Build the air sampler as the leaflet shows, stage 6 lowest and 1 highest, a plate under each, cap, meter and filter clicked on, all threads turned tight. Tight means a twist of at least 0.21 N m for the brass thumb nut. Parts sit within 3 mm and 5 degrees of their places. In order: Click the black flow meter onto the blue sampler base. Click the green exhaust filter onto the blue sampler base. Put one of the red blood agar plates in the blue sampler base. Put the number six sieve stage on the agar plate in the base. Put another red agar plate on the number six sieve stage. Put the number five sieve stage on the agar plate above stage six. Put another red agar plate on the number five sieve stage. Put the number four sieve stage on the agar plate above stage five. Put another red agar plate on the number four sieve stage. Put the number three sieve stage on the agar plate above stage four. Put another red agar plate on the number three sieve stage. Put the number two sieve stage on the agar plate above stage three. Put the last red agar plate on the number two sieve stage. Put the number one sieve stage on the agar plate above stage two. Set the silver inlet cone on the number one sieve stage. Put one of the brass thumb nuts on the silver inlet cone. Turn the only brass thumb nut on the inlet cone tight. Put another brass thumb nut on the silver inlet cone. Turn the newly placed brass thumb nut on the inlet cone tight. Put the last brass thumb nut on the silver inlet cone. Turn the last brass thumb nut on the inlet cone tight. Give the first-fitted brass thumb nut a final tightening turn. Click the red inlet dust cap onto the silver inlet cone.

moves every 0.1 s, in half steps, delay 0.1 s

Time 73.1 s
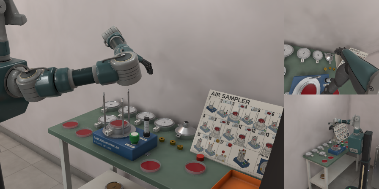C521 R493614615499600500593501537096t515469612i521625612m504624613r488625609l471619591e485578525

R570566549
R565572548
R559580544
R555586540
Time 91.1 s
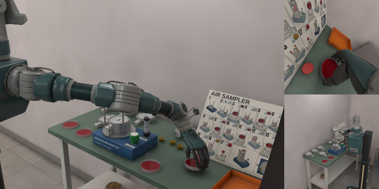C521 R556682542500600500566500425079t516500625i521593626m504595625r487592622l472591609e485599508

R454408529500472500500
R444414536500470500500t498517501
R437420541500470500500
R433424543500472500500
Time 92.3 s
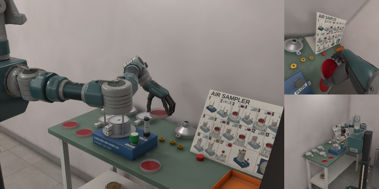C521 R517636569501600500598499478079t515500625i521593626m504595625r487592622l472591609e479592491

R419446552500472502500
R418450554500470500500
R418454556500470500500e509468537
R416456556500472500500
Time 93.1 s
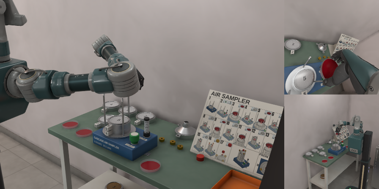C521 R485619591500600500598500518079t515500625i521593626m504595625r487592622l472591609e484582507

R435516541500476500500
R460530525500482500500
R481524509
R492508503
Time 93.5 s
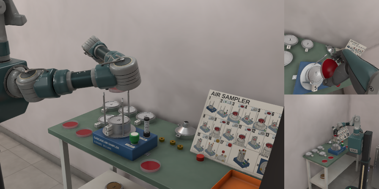C521 R472621600501600499594500535079t515500625i521593626m504595625r487592622l472591609e485580517

hold
hold
R498528502500498502500
R500558504502496504500
R500586502t500517500i499494500m501492500r501497500e501526490
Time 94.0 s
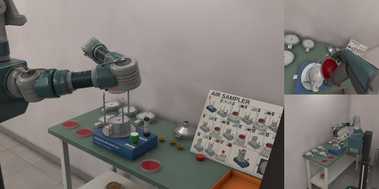C521 R471624600500600500593500536079t515500625i521593626m504595625r487592622l472591609e485581517

R498600500
R496606500
R496602500
R498582498
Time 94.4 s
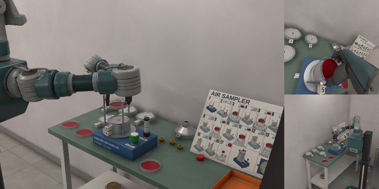C521 R471641601498600500593501538079t515500625i520593626m504595625r488592622l472591609e486588517

R498558498
R496530498
hold
hold
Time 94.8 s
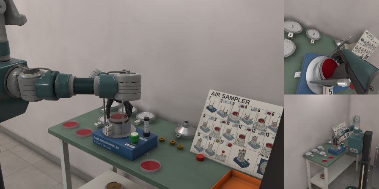C521 R471658601498600501593501538079t515500624i520593626m504595625r488592622l472591609e486593518

R498498500
hold
R498502500498502498500
R498506500
R498510500498502498500
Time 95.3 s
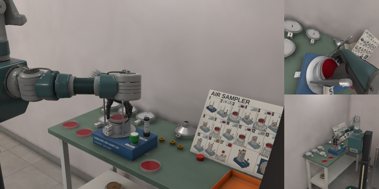C521 R471658601499600500593501537079t515500624i520593626m504595625r488592622l472591609e487593519

R498510498t500513501i499495501m500494500
R498508498t500504500i500498500m500498500r500499500
Rt500499500i500501500m500501500r500501500
Rt500499500i500501500m500502501r500502500l500501499
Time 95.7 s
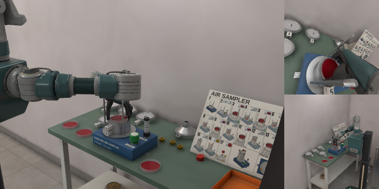C521 R471659601500600500593500536081t516499624i520593626m504595625r487591622l472591609e487593520

Rt500499500i500503500m500503501r500503500l500502499
Rt500498500i500503500m500504501r500503500l500504499
Rt500494500i500506500m500507501r500507500l500507497
Rt500493499i500507499m500511500r500509500l499511495
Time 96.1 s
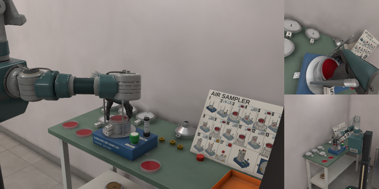C521 R471659601501600500593500536086t515496624i521597626m504597625r487595622l473592608e487593520

Rm500509500r500508500l499510495
Rt500498500m500505500r500505500l500506497
Rm500499500
hold
Rm500497500
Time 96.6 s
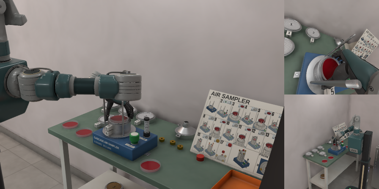C521 R471660601500600499593501536096t515490624i521603625m504606625r487604622l472602603e487593520

hold
hold
R498468498
R498434498
R496404500
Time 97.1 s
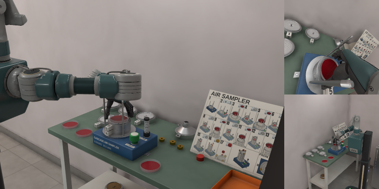C521 R471658600499600499593501536096t515490624i521603625m504604625r487604622l472602603e487593520

R496390500e497456486
R496384500
R496388498
R496408498
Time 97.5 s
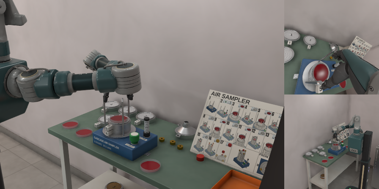C521 R471633600500600500593501536096t515490624i521603625m504604625r487604622l472602603e486585517

R498432500
R498464500
hold
hold
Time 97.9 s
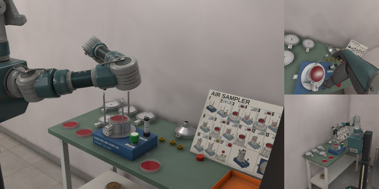C521 R471621600499600499593501536096t515490624i521603625m504604625r487604622l472602603e485580518

hold
hold
hold
R496500500
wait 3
B500503500
B502512500
B504526500
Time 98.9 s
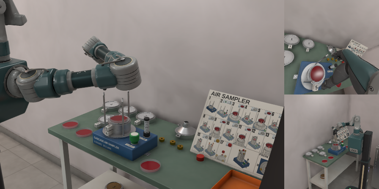C521 R471622601499600499593501536096t515490624i521603625m504604625r487604622l472602603e485580518

B506540501
R490498505500500498500 B507552501
R494498502 B508560501
B508564501
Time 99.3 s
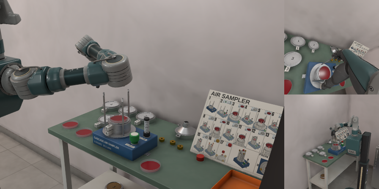C521 R460622611500600499593501537096t515490624i521603625m504604625r487605622l472602603e474580529

B508563501
B508560501
B508555500
B506546500
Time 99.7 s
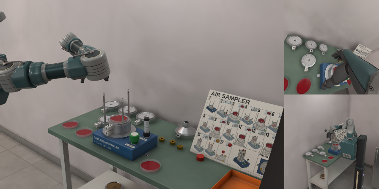C521 R439622629500600499593500537096t515490624i521603625m504604625r487604622l472602603e454580546

B505535500
B503521501
hold
hold
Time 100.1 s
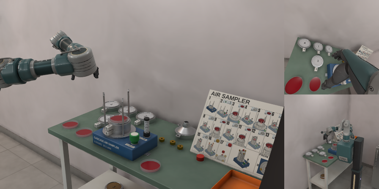C521 R427622640500600499593500537096t515490624i521603625m504604625r487604622l472602603e442580556

hold
hold
hold
hold
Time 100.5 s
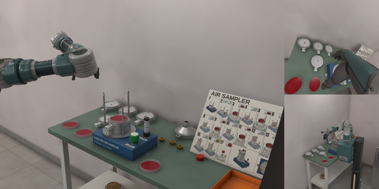C521 R428622639500600500593500537096t515490624i521603625m504604625r487604622l472602603e442580556

hold
hold
hold
hold
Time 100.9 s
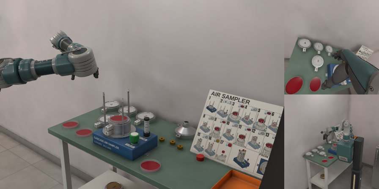C521 R427622640500600499593500537096t515490624i521603625m504604625r487604622l472602603e442580557

R498500504t500502501i500499501m500498500r500498500
R506512522t500496499i501504499m500504499r500504499l500504498
R513526543500498500500t500490495i501510495m500510496r500510496l500508495
R521550565500496500500t500485493i500517491m500514493r500514493l500513490
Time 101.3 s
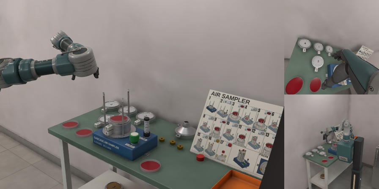C521 R428623641500600500593500537096t515490624i521604625m504604625r487604622l472603603e442580558

R523568575500494498500t502483490i500516490m500517489r500514491l499515487
R525578576502494498500t499488492i500514491
R525578576t501492494i500508493r500508494
R525578576502496500500t499497497i500508493m500503498
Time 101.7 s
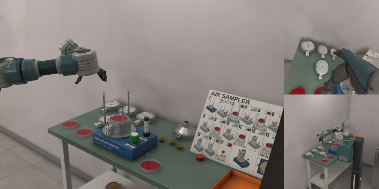C521 R432634654500600499592500540096t516473616i521617619m504620616r487619614l472616593e443584569

R526578578502494498500i500506494
R526578580502494498500i500502498e490526563
R526576580i500499500
R528574582502496498500
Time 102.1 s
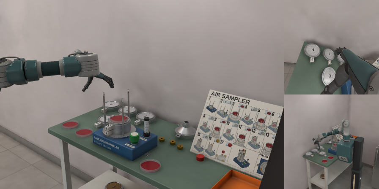C521 R439653672500600499590500544096t515469612i521627611m504625613r487625609l471620590e441590583

R528572582502496498500
R530566586504496500500l500501499
R530560586504496500500
R525546576502496498500
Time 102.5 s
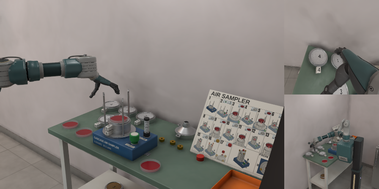C521 R446668690500600500589500546096t515469611i521625612m504625613r487625609l471620590e436598598

R518530561502496498500
R508512533
R503502510
hold
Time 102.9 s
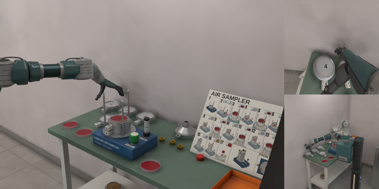C521 R450676703501600500587499548096t515469611i521625612m504625613r487625609l471621589e430603609

hold
hold
hold
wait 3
R494518504
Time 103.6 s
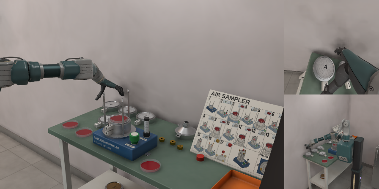C521 R451675703501600501588499548096t515469611i521625612m504625613r487625609l471621589e430603609

R493540509
R492556507
R496554502
R498542498
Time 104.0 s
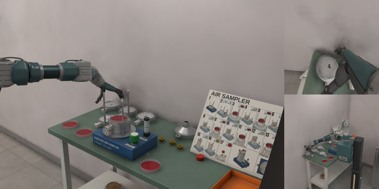C521 R450683704501600501588499548096t515469611i521625612m504625613r487625609l471621589e428607612

R496530498t500503502i500495503m500497502r500497502l501497503
R496514498t500505504i500493505m500495504r500495504l501495505
Rt500505503
R498498500i501500500m500495504r500496503l500496504
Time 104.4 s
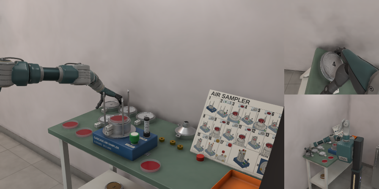C521 R450690704501600501588499548096t515471613i521621614m504622615r487623611l471618591e426611613

R498500500500498498500t500502501i500502499m500495504r500495503l500495504
Ri500502498m500495503r500495503l500495504
R498498498500500500500t500502502m500494503r500496503l500495504
Rt500504502m500500499r500496503l500495504
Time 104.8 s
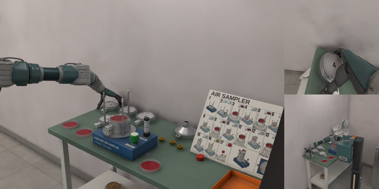C521 R450690704502600501587498549096t515475616i521621615m504617619r487617615l472612597e426611613

Rt500504502m500501499r500496503l500495503
Rt500504502r500495503l500495503
Rt500503502r500495503l500495503
Rt500503502r500495503l500498502
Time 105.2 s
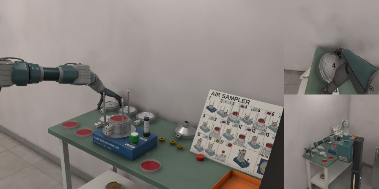C521 R450690704501600501587499549096t515479618i521621614m504617619r487612619l472606601e426611613

Rt500503502r500495502
Rt500503502r500500499l500499501
Rt500505503r500501499l500496502
Rt500505503l500496502
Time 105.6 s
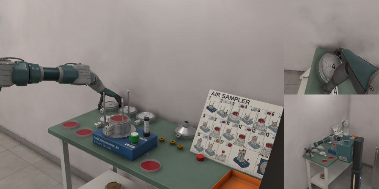C521 R450690704501600501587499549096t515482620i521621614m504617619r487607621l472603603e426611613

Rt500506502r500501500
Rt500506502r500501500l500502499
Rt500503501r500505497l500512492
Rt500512503i500495502m500497501
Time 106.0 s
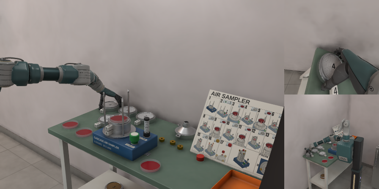C521 R450690704501600501587499549096t515488623i521621614m504617619r487610620l472600605e426611613

Rt500523504i500490505m500494502
Rt501532503i499487505m500492502r500499500
Ri499490504m500490502r500496501
Rt500523502i499489504m501488502
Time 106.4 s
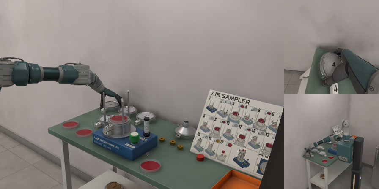C521 R450690704501600501587499549096t515498625i521617616m504617619r487614617l472611597e426611613

hold
R498494498r501498501
R498472498
R498446494
R500420478500502500500
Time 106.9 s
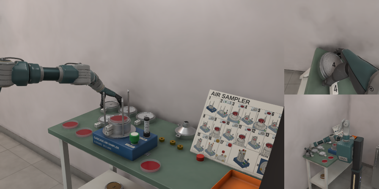C521 R450688704501600501587499549096t516498625i521616616m504616619r487613618l472611597e427610612

R503406460
R508404443500502500500
R509410433500502500500t498523502
R511418423
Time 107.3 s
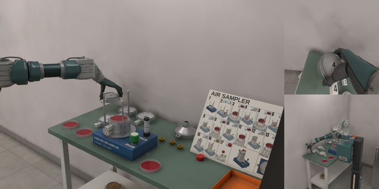C521 R451670697501600501588498548096t516498625i521616616m504616619r487613618l472611597e434600603

R512422419498502500500
R514426415498504500500
R514430415
R514434411500502500500
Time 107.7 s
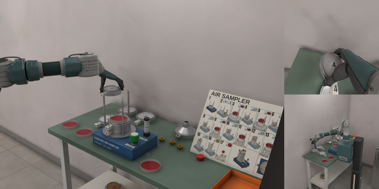C521 R454654680502600501589498546096t515498625i521616616m504617619r487613618l472611597e441592586

R514436409500502500500
R514438407
R514440407498502500500
R514442407
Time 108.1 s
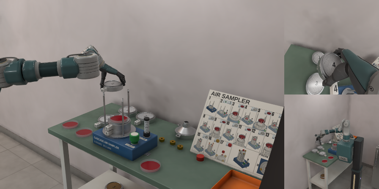C521 R458641661502600501589498545096t515498625i521616616m504617619r487613618l472611597e443587566

R515444405498504500500
R515448403
R515450403500502500500
R515452401500502500500
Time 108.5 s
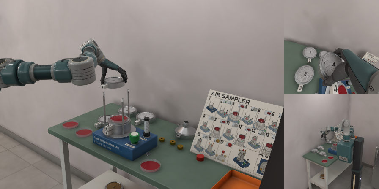C521 R461630641502600501590498543096t515498625i521616616m504617619r487613618l472611597e441587547

R515456401
R515462399498502500500m501487503r500497501
R517466397498504500500
R517478395
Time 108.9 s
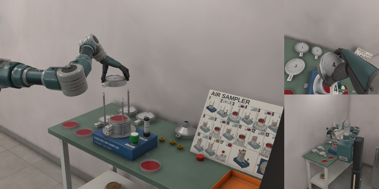C521 R465621620502600501591498542096t515498625i521616616m504616619r487613618l472611597e435590528

R515492401500502500500
R513512425500502500500e458530443
R507528453e469526460
R501524480
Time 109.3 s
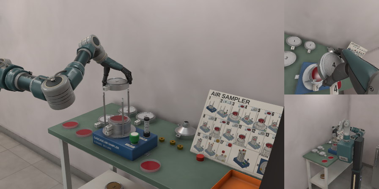C521 R468619602502600501592498540096t515498625i521616617m504616619r487613618l472611597e426596513

hold
hold
hold
R500526502498500502500
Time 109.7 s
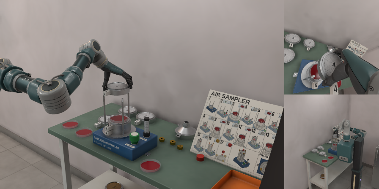C521 R469623598501600501592499540096t515498625i521616617m504616619r487613618l472611597e424598511

R502556504
R502584504498500502500
R500596502
R496602500e491508493
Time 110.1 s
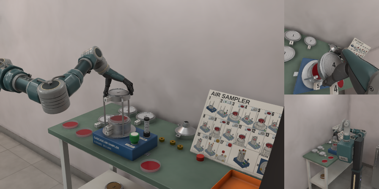C521 R470633598500600499592500540096t515498625i521616617m504616619r487613618l472611597e423598510

R496598500
R496578500t500523502i499491503m502487503
R496556498
R498528498
